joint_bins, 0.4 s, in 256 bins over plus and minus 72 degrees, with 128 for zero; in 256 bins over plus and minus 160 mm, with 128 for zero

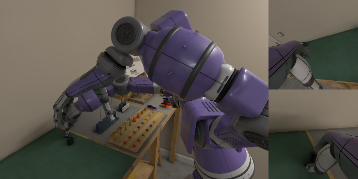R joints 114 22 -118 54 67 -72 122, 683 -266 28, 17 5 -98, 26 -97 -1, 14, tips 15 26 124, 15 65 125, 7 43 72, -10 41 64. L joints 23 126 36 101 116 -77 30, 434 299 463, 0 0 -100, -100 0 0, 96, tips 15 12 123, 21 -106 124, 4 -106 125, -13 -107 122. Torso joints 442. Base. Camera 343 713 711, -5 -92 -38, -100 4 3

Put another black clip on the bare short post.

138 131 125 137 133 123 128 0 128 128 128 128 129 128 128 128 126 128 128 125 128 128 128 128 128 128 128 255 128 128 128 128 128 128 128 128 128 128 128 128 127 128 128 128
